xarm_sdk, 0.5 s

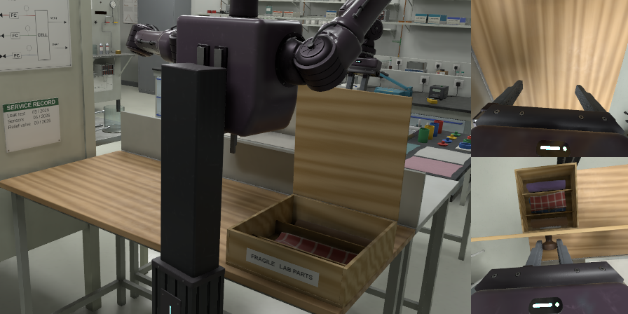R 458 -94 1311, -25 -4 -97, -15 99 0, 28. L 314 322 1072, 0 0 -100, -100 1 0, 108. Base. Camera -883 -873 1544, 70 66 -28, 69 -72 4
right.set_servo_cartesian([457.8, -93.7, 1311.1, 179.9, -14.7, -171.4])
right.set_gripper_position(216)
left.set_servo_cartesian([313.8, 322.2, 1072.0, -180.0, 0.1, -90.4])
left.set_gripper_position(837)
base.move(0.0, 0.0, 0.0)

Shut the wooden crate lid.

right.set_servo_cartesian([388.4, -106.1, 1307.1, 180.0, -27.2, -171.5])
right.set_gripper_position(189)
left.set_servo_cartesian([313.6, 322.0, 1072.3, -180.0, 0.1, -90.4])
base.move(0.1, 0.0, 0.0)
